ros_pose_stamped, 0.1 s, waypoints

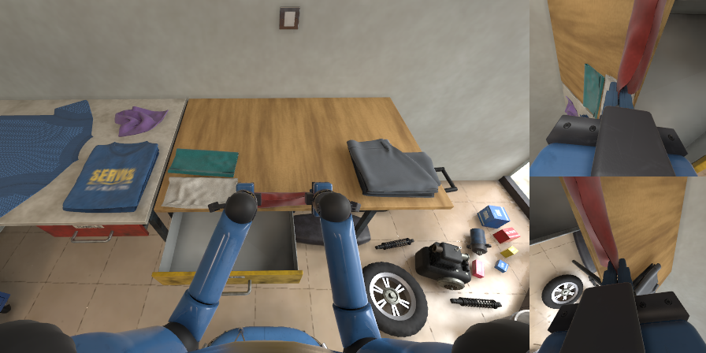R 549 -166 923, 68 0 -73, 73 0 68, 7. L 547 55 922, 68 -1 -73, -73 0 -68, 6. Base. Head 0 52. Camera 106 0 1576, 62 0 -79, 0 -100 0
right_pose: {position: {x: 0.5490, y: -0.1660, z: 0.9228}, orientation: {x: 0.658, y: 0.658, z: 0.259, w: 0.259}}
right_gripper: {position: 0.0068}
left_pose: {position: {x: 0.5473, y: 0.0548, z: 0.9221}, orientation: {x: -0.658, y: 0.659, z: -0.261, w: 0.255}}
left_gripper: {position: 0.0063}
base: {forward: 0.0000, left: 0.0000, turn_left: 0.000}
head: {pan: -0.001, tilt: 0.902}

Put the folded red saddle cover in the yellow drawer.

right_pose: {position: {x: 0.5448, y: -0.1501, z: 0.9245}, orientation: {x: 0.665, y: 0.665, z: 0.241, w: 0.241}}
right_gripper: {position: 0.0054}
left_pose: {position: {x: 0.5427, y: 0.0704, z: 0.9235}, orientation: {x: -0.663, y: 0.666, z: -0.243, w: 0.239}}
left_gripper: {position: 0.0054}
base: {forward: -0.0006, left: -0.0007, turn_left: 0.000}
head: {pan: -0.003, tilt: 0.903}
